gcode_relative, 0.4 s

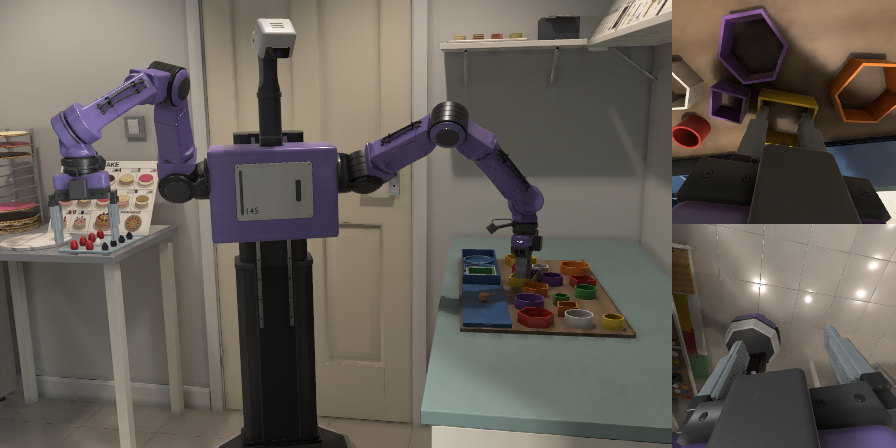R 521 -389 1064, 0 0 -100, 0 -100 0, 94. L 172 665 814, 0 0 -100, 80 -60 0, 38. Camera 1881 -90 1344, -97 14 -20, 14 99 -2

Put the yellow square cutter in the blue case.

T2 G91 G1 X-0.3 Y-0.7 Z20.7 A0.0 B0.0 C0.0 S43.1
